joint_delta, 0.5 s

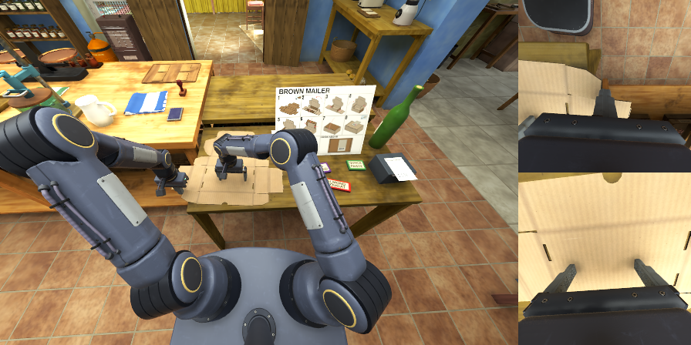R joints -33 74 7 62 -28 59 53, 498 146 15, 1 0 -100, 0 100 0, 109. L joints 16 31 -10 108 -24 35 -5, 410 367 28, 0 1 -100, 0 100 1, 0. Torso joints 585. Base. Head 2 54. Camera 43 5 705, 58 2 -81, 4 -100 0

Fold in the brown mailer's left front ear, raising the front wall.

R496517493492496503505501 L435442511521507562549500 T499 B500500500 E501500
